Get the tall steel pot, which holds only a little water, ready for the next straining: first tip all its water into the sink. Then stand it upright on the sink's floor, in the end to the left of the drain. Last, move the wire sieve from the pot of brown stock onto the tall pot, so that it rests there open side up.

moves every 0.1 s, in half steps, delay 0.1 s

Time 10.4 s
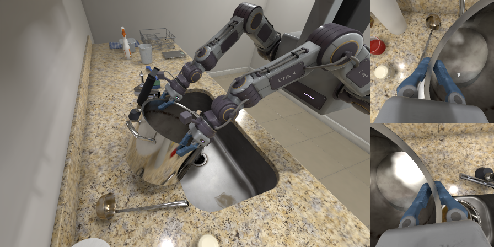C541 R474604394430567476455483588002e555531432 L495604337430567474480516597003e583532356

R499482484493506549500e491516496 L496482481471492538500e493512493
R499488484493506549500e483530493 L496490481472492541500e486524500
R499496484493506549500e480542486 L496496481473492542500
R502504487493506549500e481554478 L501504481473492542500
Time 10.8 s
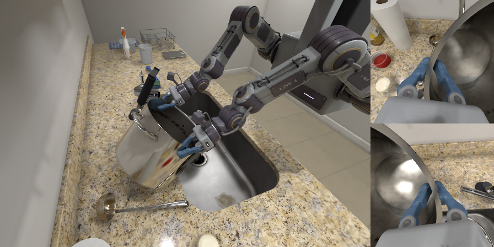C541 R474602391414543472461479590003e553533433 L495602334417544467474522594004e583533352

R517514497491508548500e478564480 L516514491475490543500e471556500
R536524508490508546500e475572483 L535524502478490543500e472566488
R552530519492508540500 L554530513481492538500e474570477
R559532524493508532500 L560530519487492530500
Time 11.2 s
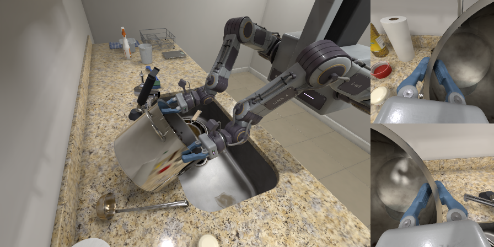C541 R479606391406514470467478592004e548544431 L500606333409515462466524591005e578542351

R561532525495506521500 L561530520491494520500
R561540525498508511500 L561536520498492511500
R563550524e459606538 L562546523
R565558523502510497500e447636587 L562550523503488499500e515622401
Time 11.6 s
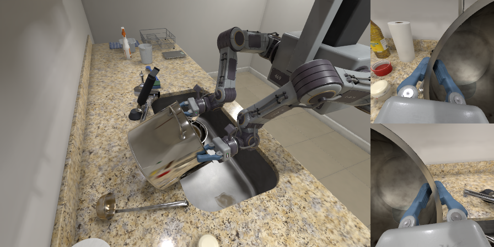C541 R491610395405503469469480593003e542555435 L512611338407504463465522591004e576552343

R560558522502510494500e453646611 L557552520502488497500e531634392
R554554520502510494500e475632604 L551550518503488495500e542624407
R548544519501510496500e494598576 L547544516502490494500e540594435
R542542520501508496500e502570550 L543542515505490496500e534570458
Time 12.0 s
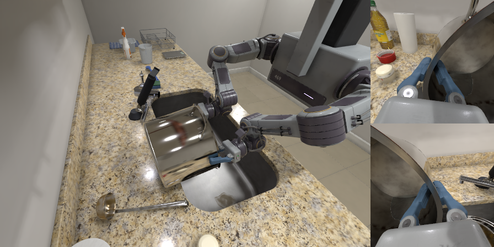C541 R500618398404506473473480594003e537573449 L521618341409506459461521590003e580569330

R537540516499508494500e506550533 L537540513505490496500e525552471
R535538517499508494500e507540525 L535540512505492496500e520546482
R531534514499508494500e505530518 L530536509504492498500e517542490
R528532512 L528534509504492498500e515542496
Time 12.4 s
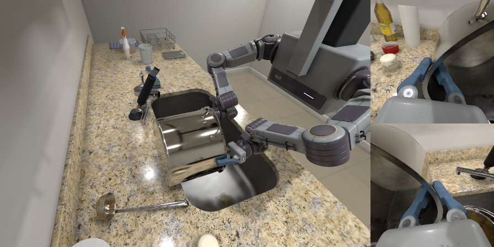C541 R506625401403507477476482595003e537583456 L527625343411507456458519588003e585579324

R525532513498506496500 L526532508e514538497
R522530510498506496500 L522530508504492498500e512536501
R520530509497506498500 L520530506e511532502
R519528508 L518530505506494499500
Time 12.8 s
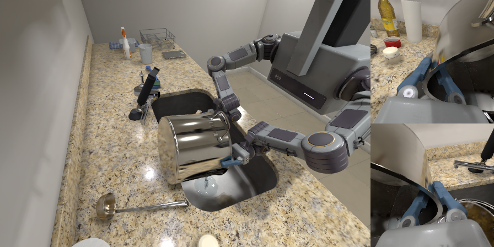C541 R511629403403508479478483596002e538588457 L532629345412507454456518588003e588585323

R514524507498504499500 L515526503
R509518504499504497500 L511520502504494498500
hold
R499504502
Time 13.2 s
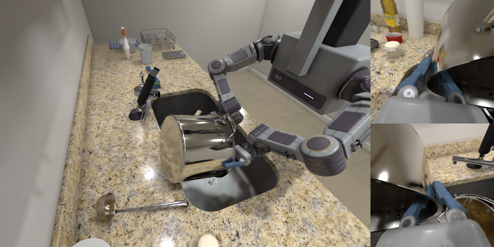C541 R514633404402508481480484597002e540592457 L535633346413508452453517587003e589589324

L497504498
hold
hold
hold
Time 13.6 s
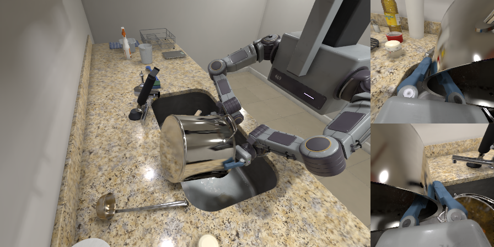C541 R514633404402508481480484597002e540592457 L535633346413508452453517587003e589589324

hold
hold
hold
hold
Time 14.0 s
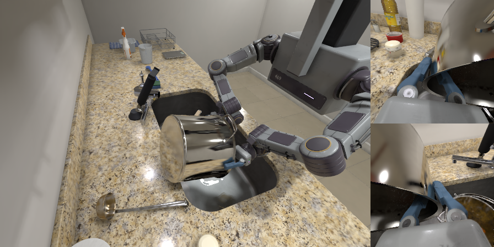C541 R514633404402508481480484597002e540592457 L535633346413508452453517587003e589589324

hold
hold
hold
hold
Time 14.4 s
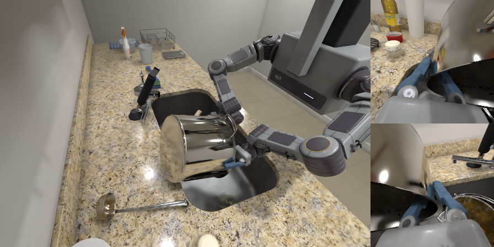C541 R514633404402508481480484597002e540592457 L535633346413508452453517587003e589589324

hold
hold
hold
hold
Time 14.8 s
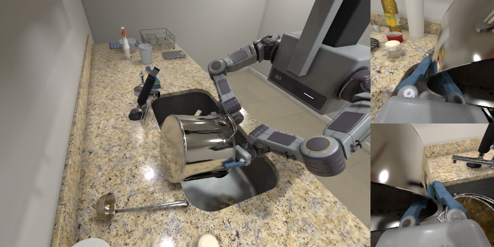C541 R514633404402508481480484597002e540592457 L535633346413508452453517587003e589589324

hold
hold
hold
hold
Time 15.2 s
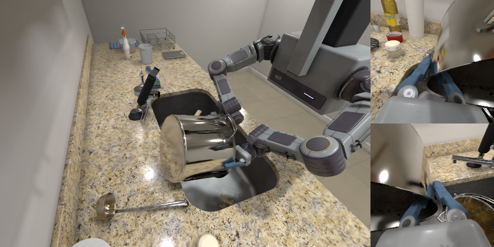C541 R514633404402508481480484597002e540592457 L535633346413508452453517587003e589589324

R485488497501500498500 L486492495501500498500
R472474491502498497500 L474478489501502496500
R454454485505496496500 L455458484500504493500
R439440480506494495500 L440442478498506492500
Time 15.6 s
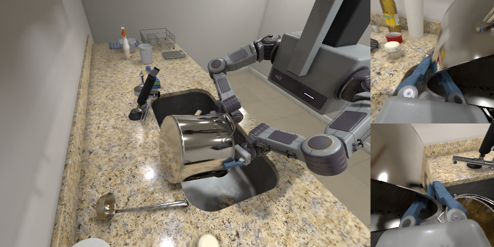C541 R511630403403510480478483596002e539589458 L533630345412511453455518588003e588586323

R428430474508494496500 L428430474498506492500
R423426474508494496500 L424426472498504492500
R423426471508496496500 L423428471497504491500
R418426470507498493500 L419430469497502491500
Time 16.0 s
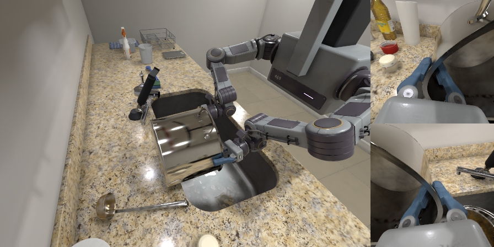C541 R499619399404515476473480594003e535572454 L520619341411516457460521589003e583567325

R412426469510500492500 L413428467498498489500
R414426470512502489500 L415428468500496486500
R434430479514506483500 L433430473503494478500
R462436491515508474500 L463434484508492471500
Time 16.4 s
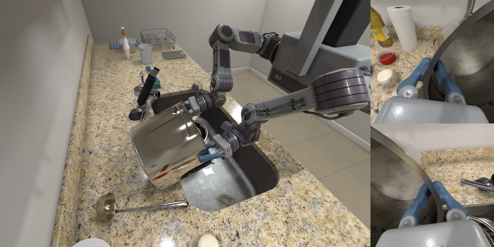C541 R486608394407527474468478592003e538549449 L508609336412526460466525591003e582544334

R508452506517506468500 L507450500512492465500
R542468520518504464500 L544466513513492463500
R566486528518504464500 L566486521514492461500
R573500528516504463500 L573500524514494461500
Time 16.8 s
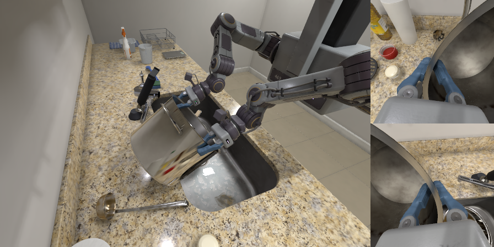C541 R490602395415547476463478590003e539543454 L511603338420547464472524593003e588537330

R573518528516502463500 L573518524514494461500
R573534528514500461500 L573534524516496463500
R574550529513498460500 L572550526518498464500
R574562529512498457500 L572562526521498463500
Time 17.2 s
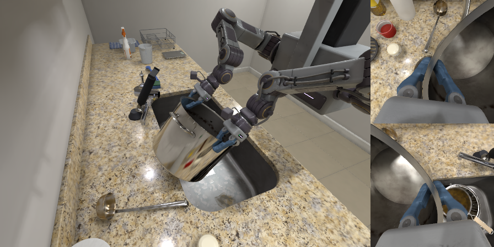C541 R503606400430568480457481588002e540540458 L524607342434569471479520596003e593533327

R572580526511498456500 L571580524521498463500
R567596522510498458500e483546507 L567596522522498464500
R556612517509498462500 L557612515520500468500
R546622510508498467500 L546622510516500470500
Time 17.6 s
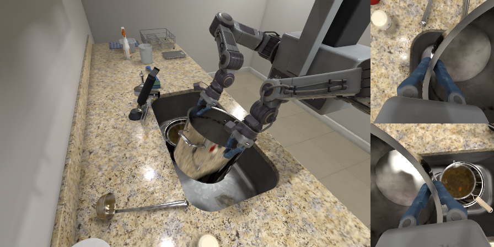C541 R515621404449585484452488587002e538544460 L536621346451585480483513598003e592536325

R534628507508498474500 L534628504513498475500
R527630504509500477500 L526630501508496478500
R522630500510500482500 L521632498505496482500e467592506
R518630498512500486500 L516630494501498484500
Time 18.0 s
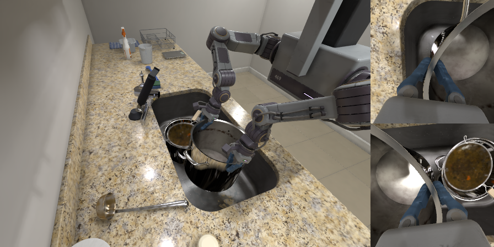C541 R521643404463592488450492586002e535556457 L542643347464592486484509598003e587548323

R513628495511500491500 L514630490499498484500
R512626494511500491500e516596453 L512626489497498486500
R508622491512500494500e523594453 L511622488496496488500
R508614491509500494500 L509616487497498491500
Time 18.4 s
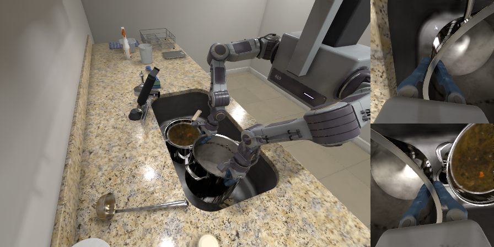C541 R523669403470595494450489586002e537575447 L544669346474595485485511598003e581568328

R506598492503498495500 L506600487502498494500
R503578495496498492500 L503578492508498498500
R503554499493498493500 L502554497512498501500
R503534502492500494500 L503534499511498502500
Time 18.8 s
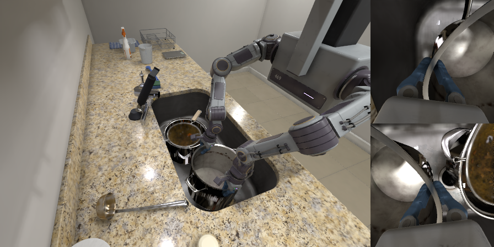C541 R524684402475596494449492586003e541586443 L545684344476596488485508599003e581580331

R502514501
R500504500
L503506499
hold
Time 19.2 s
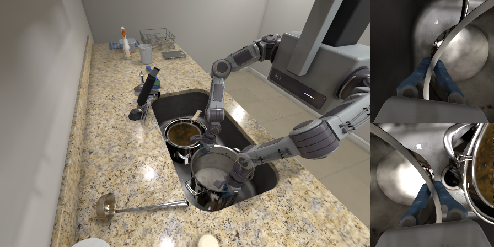C541 R524685402475597491449495586002e541587444 L545685344476597491486506599003e582581330

hold
hold
R502504501500498500500
hold
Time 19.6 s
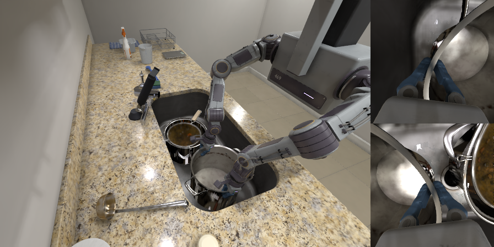C541 R524685402475597491449495586002e541587444 L545685344475596491486506599003e582581330

hold
hold
R502508501500500500528 L501508498503498499528
R502506501
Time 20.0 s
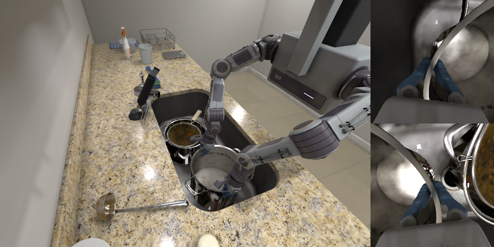C541 R524685402475597491449495586002e541587444 L545685344475597491486506599003e582581330

hold
R500502500 L502504501500498500500
L502500504
hold
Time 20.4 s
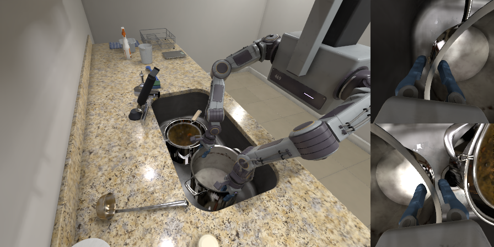C541 R524686402475597491449495586027e541588444 L545686344476597491485505599027e582581330

hold
hold
hold
hold
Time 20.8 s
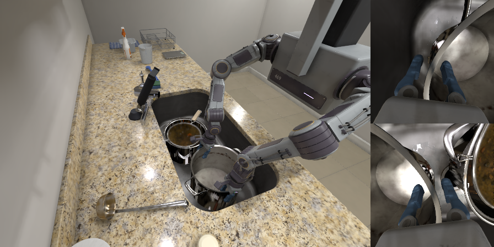C541 R524686402475597491449495586034e541587444 L545686344476597491485505599034e582581330

R503474499 L500490500
R503444499 L502476501
R503406502 L502460501
R506386509499504497500 L503450499
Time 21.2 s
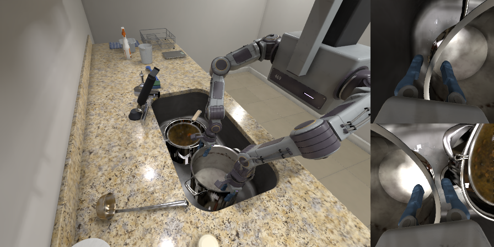C541 R524681402475596491449495586034e540585445 L545684345475597491484505599034e582580329

R510386528496518492500 L503446499
R509404550492532487500e479438580 L502444501e505456479
R509440574485546483500e483468605 L503444502e509458480
R509474586481556482500 L504442501
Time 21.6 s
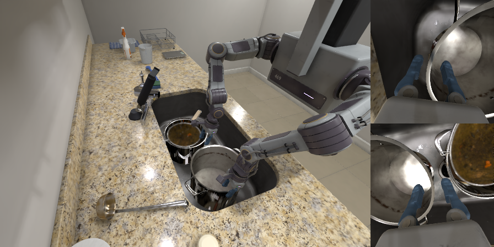C541 R526662407478597490459500591034e535571454 L545675345475597491484505599034e583572326

R509496593476562481500 L506442499500498500500
R509506593475564483497 L507442497
R507506592473564486500 L509444497503496499500
R507508592472562488500 L512446494503494499503
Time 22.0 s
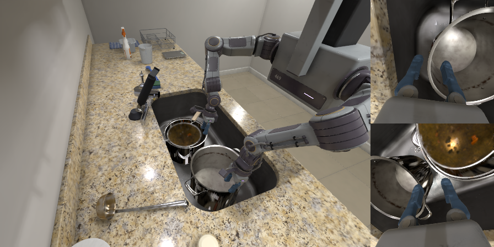C541 R527661425484597482499518598033e536571480 L547663344475596491483505599034e585563322

R505506591471562492500 L516446491503492499503
R505506591470562494500 L517446490503492499500
R504506590471564497500 L518448488503490499500
R504506590471564500500 L519448486503488499500
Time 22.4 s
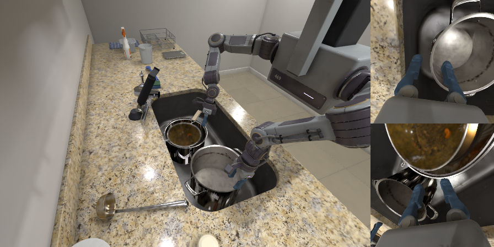C541 R528662440479594473535533587031e546573501 L549654343476597492479503598037e589556319

R502506589471564504500 L522450486503488499500
R500512585473562508500 L523450484502488501500
R485542565477554509500 L523452484502488501500
R469570537483542507500e507538497 L523454484503486499503e536474476
